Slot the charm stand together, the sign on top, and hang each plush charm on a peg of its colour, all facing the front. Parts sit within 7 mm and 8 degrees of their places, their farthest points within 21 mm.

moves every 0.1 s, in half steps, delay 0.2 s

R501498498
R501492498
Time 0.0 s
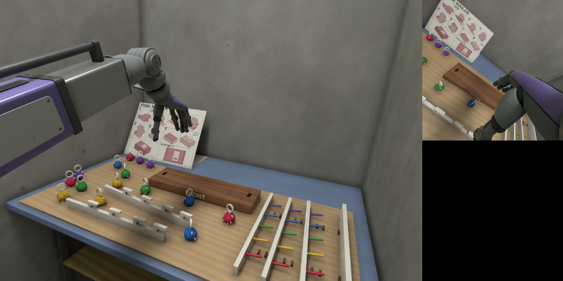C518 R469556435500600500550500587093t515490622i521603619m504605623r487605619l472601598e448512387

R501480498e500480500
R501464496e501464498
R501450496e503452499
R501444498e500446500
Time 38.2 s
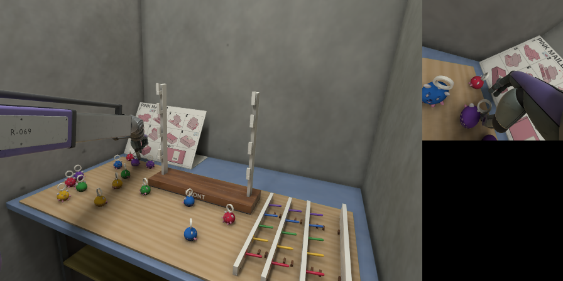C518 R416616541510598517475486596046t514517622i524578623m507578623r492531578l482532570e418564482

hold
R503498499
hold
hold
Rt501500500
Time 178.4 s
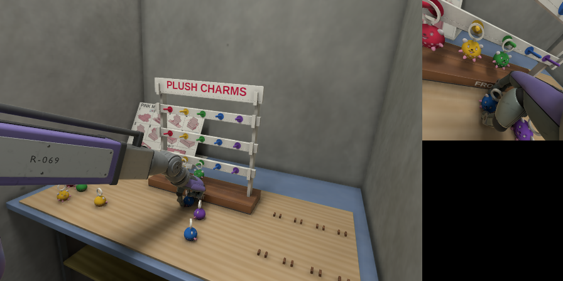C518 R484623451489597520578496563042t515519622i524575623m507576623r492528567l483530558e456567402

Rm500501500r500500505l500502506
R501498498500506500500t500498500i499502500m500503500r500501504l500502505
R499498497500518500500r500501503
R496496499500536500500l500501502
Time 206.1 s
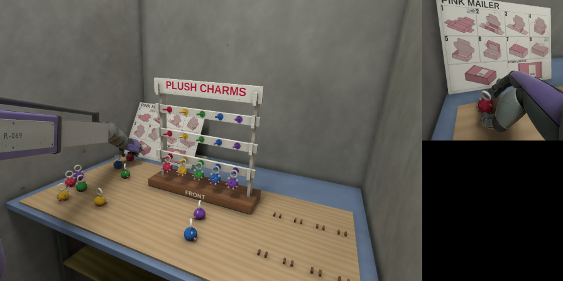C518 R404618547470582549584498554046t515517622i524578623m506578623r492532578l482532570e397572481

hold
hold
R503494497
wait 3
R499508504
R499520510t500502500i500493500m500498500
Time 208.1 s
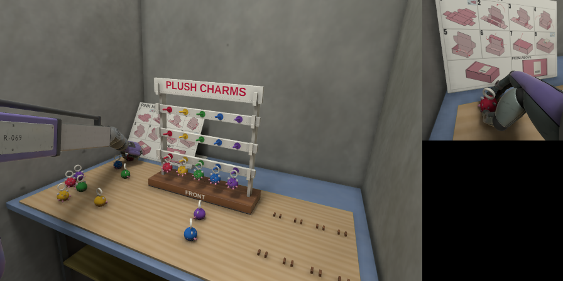C518 R404623551470582549584498554030t515523622i525567623m506568622r492530574l483531565e396577484

R501498498r500499496l500499496
R499484496
R500468489r500499496l500500498
R500452464501498496500t502510498i498491499m500498500r500499496l500501498
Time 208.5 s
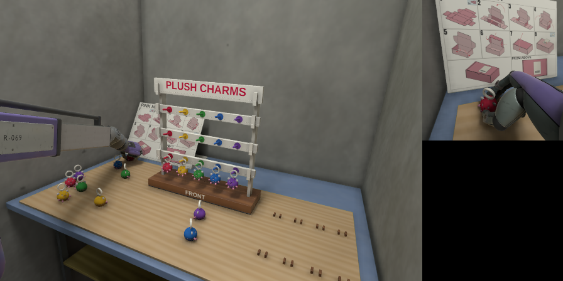C518 R404622550470582549584498554030t515523622i525567623m506568622r492529569l483530560e396576484

R500442439502496494500t502508499i498492499m500499500r500500496
R498436421502494494500
R496438414502494494500t502509498m500498499r500500497
R492442408501494496500t502512497r500500497
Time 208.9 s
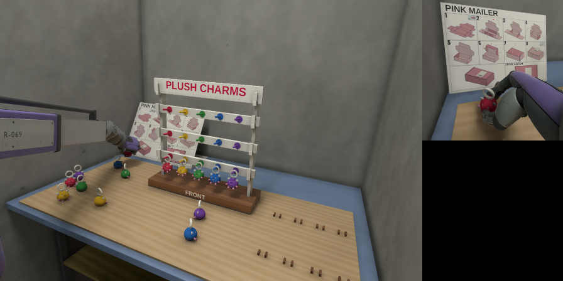C518 R404612542472582549583495556030t515522622i524567623m506568622r492529566l483531557e396569477

R485448410498496499500t502513497i499492499m500498499
R476464413497496503500l501500500
R469484419496498505500
R474506429495498507500
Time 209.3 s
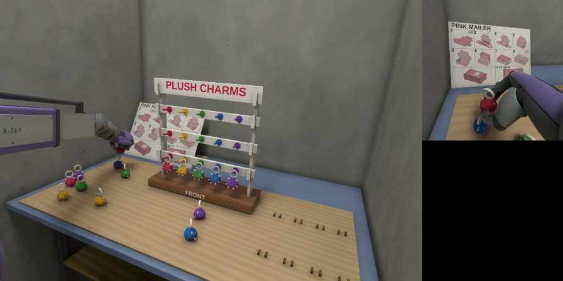C518 R401601523472583548581494559030t515523622i524566623m506568622r492529564l483531557e395559458

R484522437495498507500
R499532432498494506500
R508538422499492504500
R520546414499492502500
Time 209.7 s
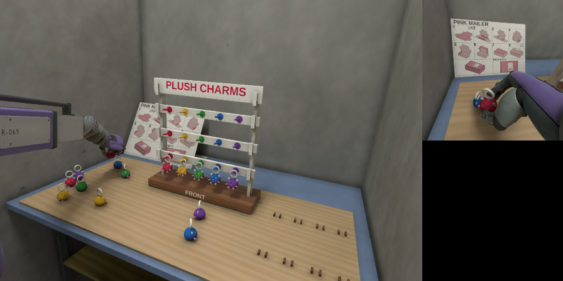C518 R396604508467583546580499560030t515523622i524566623m506568622r492528564l483531556e392558444

R527548412502490501500
R529546413502490501500
R529542423501492498500
R521534448501494498500
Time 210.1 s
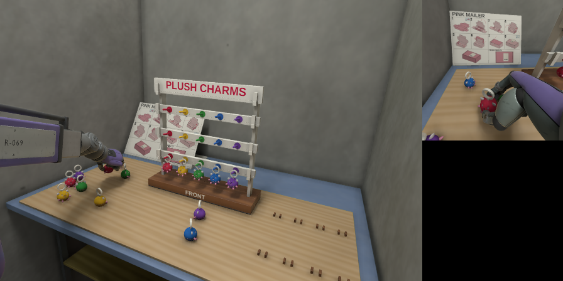C518 R400615488463582544575499566030t515523622i524566623m506568622r492528564l483531556e399567422

R511524474500496500500
R503520491
R503518497
hold
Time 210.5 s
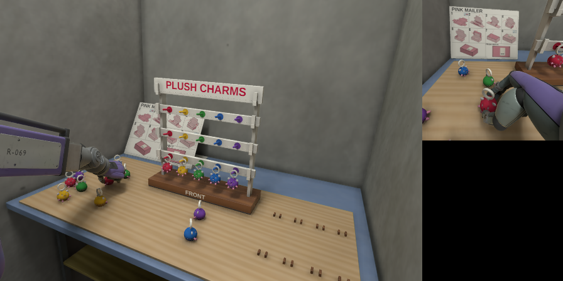C518 R403621481462582543573498568030t514523622i524566623m506568622r492529564l483531556e402572416

R501502498
hold
hold
Rt502509498i499494499
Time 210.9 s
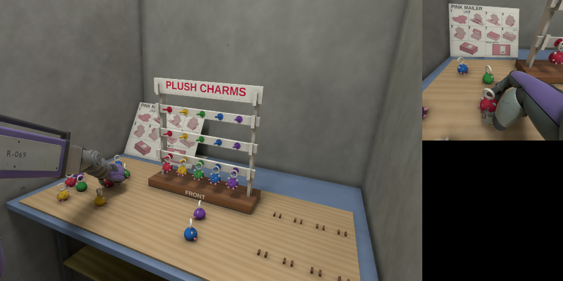C518 R403622481462582543573498568030t514523622i524566623m506568622r492528564l483531556e402573416

Rt501503500i500498500m500499500r500500499
Rt500499500i500501500m500501500r500500499
Rr499500500
Rt500499500i500501500m500501500r499500500
Rt500499500i500501500m500502500r500500499
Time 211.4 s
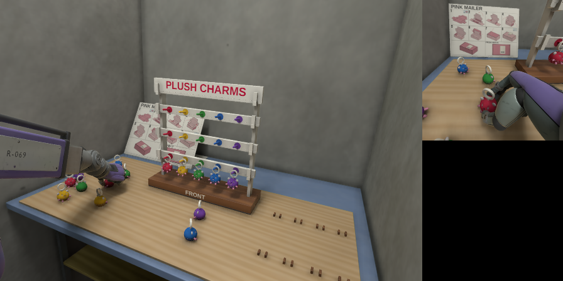C518 R403622481462582543573498568032t515521622i525568624m506569622r492529564l483531556e402573416

Rt500497500i500503500m500503500r500500499
Rt500494500i499508499m500507500r500500503l500499503
Ri499513498m500508501r500499505l499500509
Rt500497500i499510499r499502509l500500507
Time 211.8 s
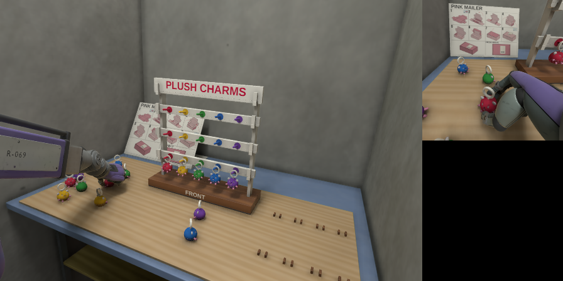C518 R403622481462582543573498568036t514519622i525570624m506571622r492528564l483531556e402573416

Rt501500500i500504500r499502507l500500507
Rr499501504l500502507
Rt501500500m500502500r500501503
R501496498500506500500t500499500i500501500m500502500r500501503
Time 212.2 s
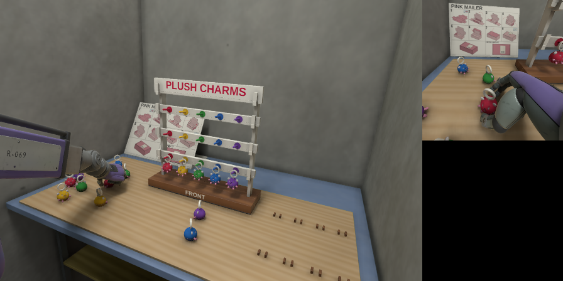C518 R403623481462582543573498568049t515516622i524580623m506578623r492530574l482530565e402573416

R499496497500514500500i500501500m500502500
R497496497500524500500r500501502l500501502
R495496496500534500500t500499500
R497496497500538500500
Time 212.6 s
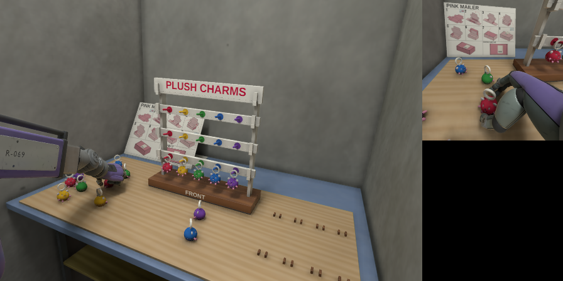C518 R403622481465582545578498563050t515515622i524581623m506580623r492531577l482532569e400573416

R498496499502540501500
R498496499503540499500
R496496499501540498500
R496498499500540500500
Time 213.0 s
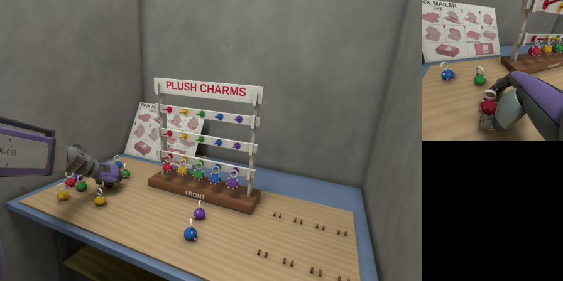C518 R403622481479582553592498539051t515515622i524581623m506580623r492531578l482533570e391573417

R496498499500538500500
R497500497500538500500
R496500499500538500500
R498498499500538500500
